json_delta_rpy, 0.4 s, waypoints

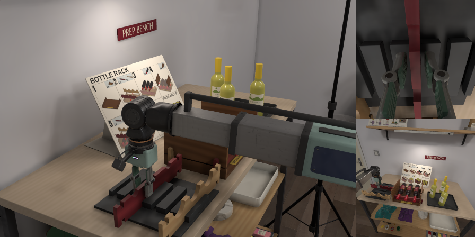R 762 46 54, 0 -1 -100, 100 -3 0, 24. Camera 244 817 642, 43 -82 -38, -88 -47 0

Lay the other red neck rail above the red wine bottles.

{"arm": {"position": {"x": 0.0, "y": -0.1, "z": 0.2}, "grip": 0.00}}
